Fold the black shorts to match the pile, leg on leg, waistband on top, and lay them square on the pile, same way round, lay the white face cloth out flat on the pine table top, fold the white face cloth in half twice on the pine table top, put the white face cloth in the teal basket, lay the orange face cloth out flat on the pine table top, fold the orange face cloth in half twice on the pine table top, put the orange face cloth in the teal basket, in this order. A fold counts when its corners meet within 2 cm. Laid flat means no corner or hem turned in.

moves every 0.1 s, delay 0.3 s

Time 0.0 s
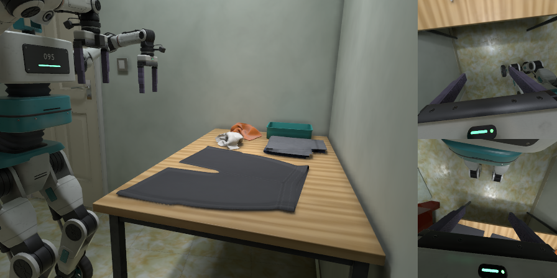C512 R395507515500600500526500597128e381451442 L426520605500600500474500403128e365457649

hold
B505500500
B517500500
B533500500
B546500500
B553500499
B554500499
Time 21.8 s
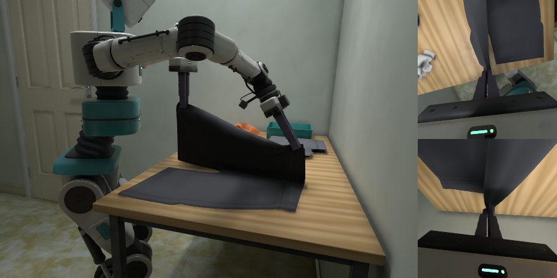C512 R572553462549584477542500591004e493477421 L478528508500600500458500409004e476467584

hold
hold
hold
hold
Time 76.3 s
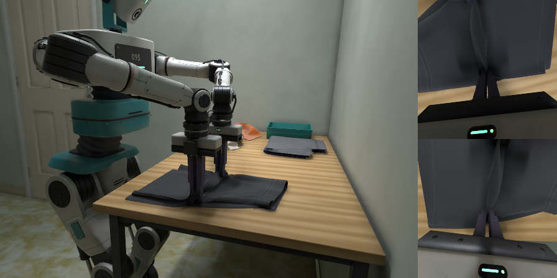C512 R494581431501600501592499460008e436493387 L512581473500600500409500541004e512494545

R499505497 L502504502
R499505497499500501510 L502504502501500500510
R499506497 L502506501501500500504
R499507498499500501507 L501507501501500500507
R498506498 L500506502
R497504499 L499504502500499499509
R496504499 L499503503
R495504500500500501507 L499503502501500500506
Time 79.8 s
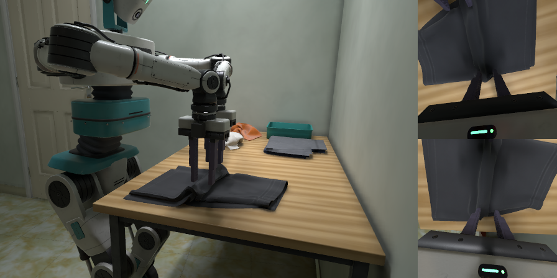C512 R499570430499600500592501460035e437488388 L506569475500600500408500540033e513489549

R531499494 L490500502e500497500
R531499494500500499494 L489500502500500500495e500495500
R531499497 L486500500
R529500501499500499496 L484500498500500500497
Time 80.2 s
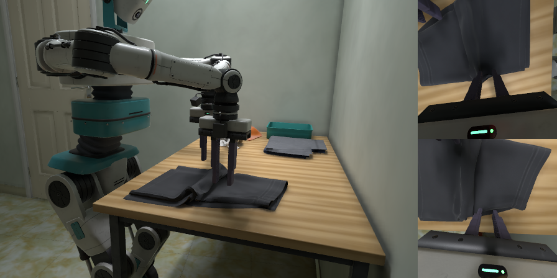C512 R513569427499600500592501460031e445489394 L502569476500600500409500540029e514488549

R524503511 L485502493
R518505522500500499496 L486505487500500500496
R514507527 L487507483
R512508527499500499496 L488509482500500500496
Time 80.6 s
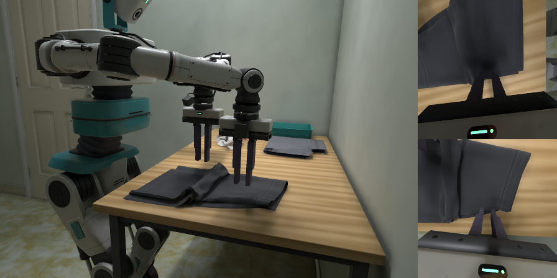C512 R526569426499600500592501460021e454490404 L496568476500600500408500540021e513487548

R510512525 L490513484
R508517521 L492517487
R505521512 L496520492
R502521504 L499520497
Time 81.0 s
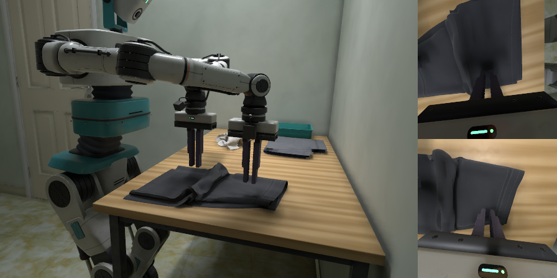C512 R532572438500600500592500460013e461492414 L490572469500600500408500540013e511489540

R500517500 L499517500
R500511500 L500512500
R500506500 L500506500
hold
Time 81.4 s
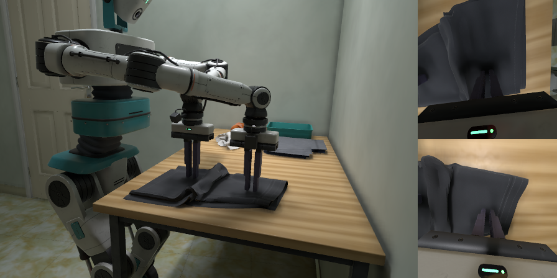C512 R533581442500600500592500460013e463497420 L489580466500600500408500540013e509494536

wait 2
L500501500
R501501499 L499502501
R503502498 L497502502
R505501498 L494501503
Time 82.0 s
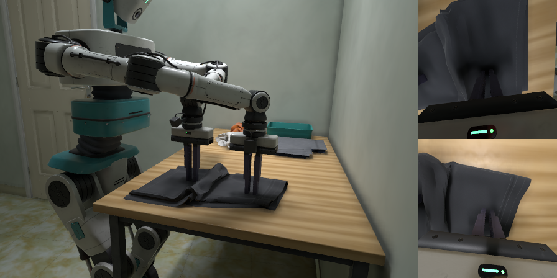C512 R533583442500600500592500460013e463499420 L489582466500600500408500540013e509496536

R505501497 L493502503
R505502497 L494502503
R506501498 L493502503
R506501498 L493502503
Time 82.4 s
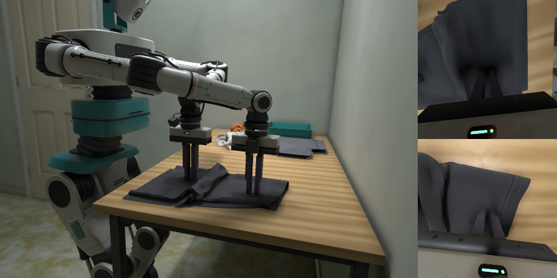C512 R535582441500600500592500460013e464499422 L487583467501600500408501540013e509496536

R506502497 L493502503501500501500
R506502497 L493502504
R505502497 L492502504
R505502498 L493502503
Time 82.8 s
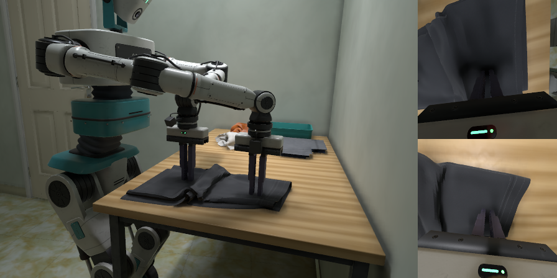C512 R537583440500600500592500460013e465499425 L485583468501600500408501540013e509496536

R506502498 L493502503
R505502498 L494502503
hold
hold
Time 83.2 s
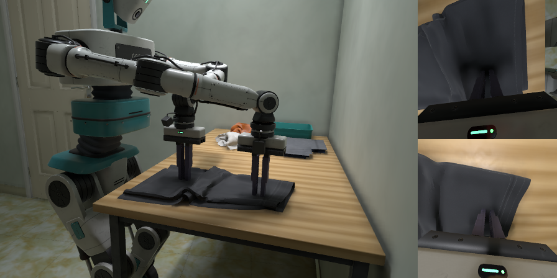C512 R539583440500600500592500460013e466500428 L482583469500600500408500540013e509496536

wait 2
R501503499
R501504499
R501505499
R500506499
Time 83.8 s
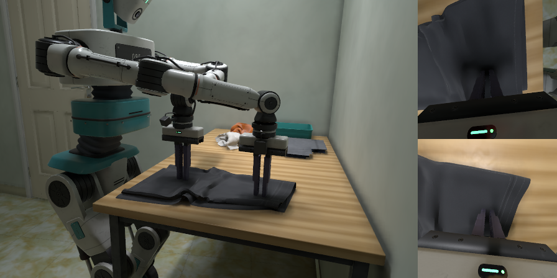C512 R540583439500600500592500460013e467500430 L481583469500600500408500540013e509497536

hold
hold
hold
hold
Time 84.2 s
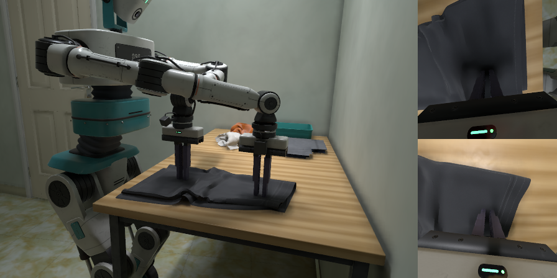C512 R540583439500600500592500460013e467500430 L481583470500600500408500540013e509497536

hold
R500507499 L500503501
L499503501
L496503502
L494503503
L493503504
L493503504
L493503504
L492502504
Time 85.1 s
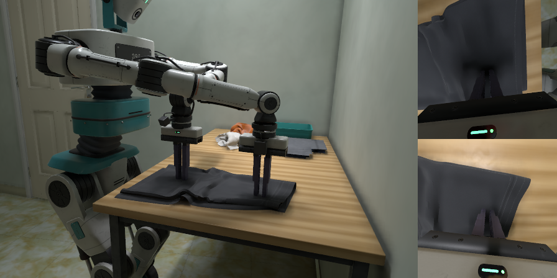C512 R540583439500600500592500460013e467500430 L479583470501600500408501540013e509497536

L492502504
L493503503
L493503503
L493502504
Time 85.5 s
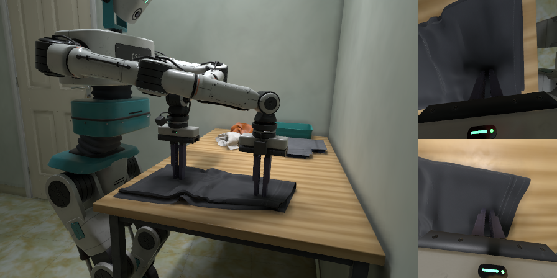C512 R540583439500600500592500460013e467500430 L477583471501600500408501540013e509497536

L493502504
L494502503
hold
hold
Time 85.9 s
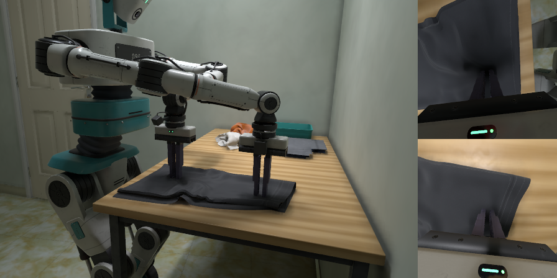C512 R540583439500600500592500460013e467500430 L474583472501600500408501540013e509497536

hold
R500502499 L499498501
R500496498500500500506 L500492501500500501507
R500486497 L502484500
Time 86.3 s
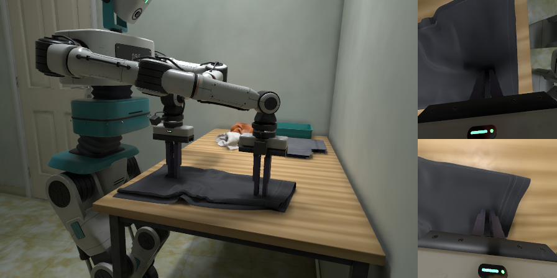C512 R540583439500600500592500460013e467500430 L473583473501600500408501540013e509497536

R498477495500501500514 L503478499500500500514
R490475489 L505477502
R482479482501500500505 L508480506501500500506
R475484479 L510484509
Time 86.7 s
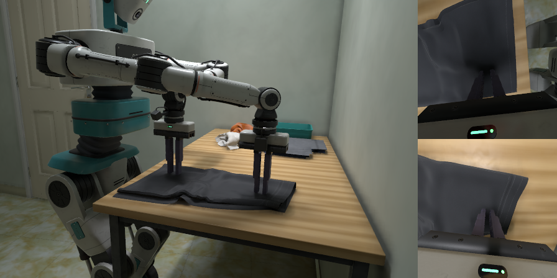C512 R540579438500600500592500460021e466499428 L473578473500600500408500540027e510495537

R471489480500500501506 L510489510500500500506
R469493482500500501500 L511493509
R468495484500500501507 L512495508500500500506
R465498487 L514497505
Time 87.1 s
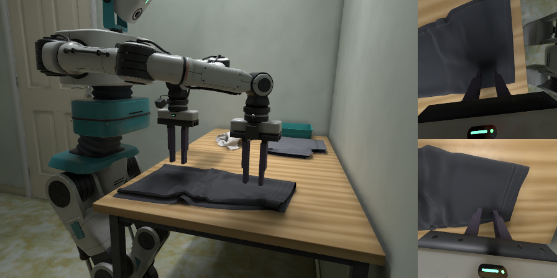C512 R531570431501600500592499460038e460492413 L477569476500600500408500540039e511490541

R464500491501500501506 L516499502500500500507
R464500494 L518501500
R463500496500500501507 L520501499501500500506
R463501500 L521500498
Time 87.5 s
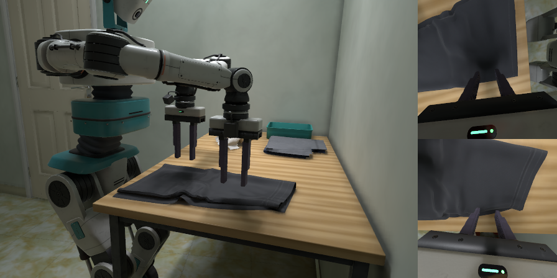C512 R516568425501600499592499460051e449490398 L483568479500600500408500540052e513489546

R464501503500500501506 L521500496500500500506e501496503
R465503507 L520503493
R466505511501500501504 L519505490500500499505
R470507513e489499494 L515507487
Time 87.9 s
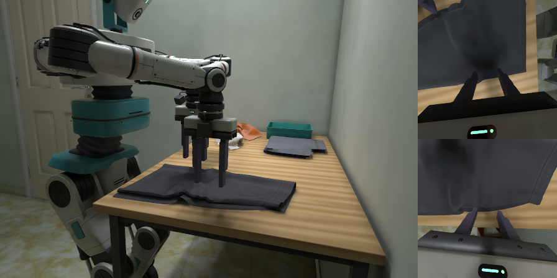C512 R501568424501600500592499460064e437489388 L491568478499600501409499540064e513489548

R476508513 L512508487
R484506510 L509506489
R489505507 L506504492
R495502504
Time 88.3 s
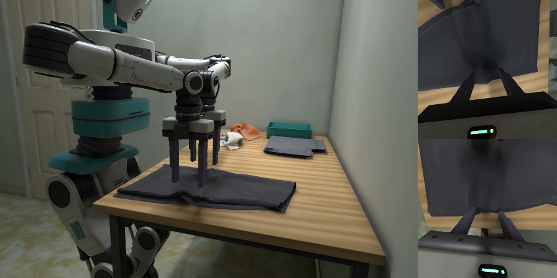C512 R487571429501600500592499460068e429489383 L499570473500600501409500540069e513489546

R498501502500500500503 L500501499
R500500500
hold
hold
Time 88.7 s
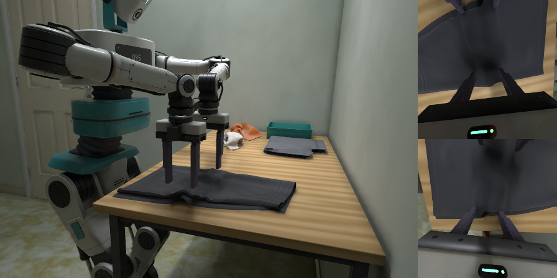C512 R483572432500600500591500460068e428489383 L501571470500600501409500540069e512491543

hold
hold
R501500503 L501500503
R503501506 L503501506
R504503509 L504502509
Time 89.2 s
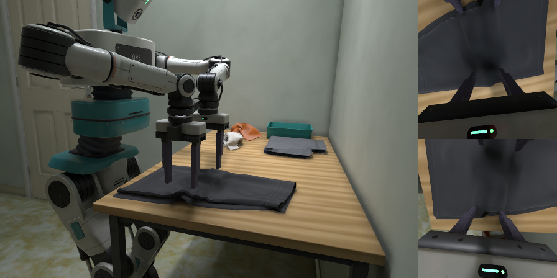C512 R483572432500600500591500460071e428489383 L501572470500600500409500540069e512491543

R505504511 L505503510
R505505512 L505503510
R504507511 L504503510
R503509509 L504504509
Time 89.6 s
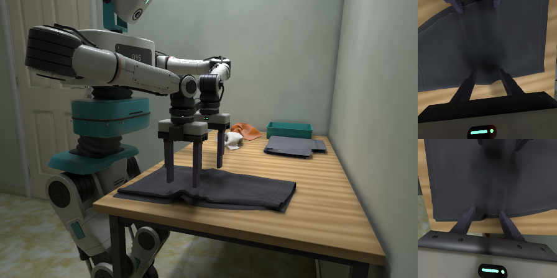C512 R484573434500600500591500460071e430490384 L502572473500600500409500540069e513491545

R503511506 L503505506
R502512504 L502506504
R501513502 L501505503
R500511500 L500506500
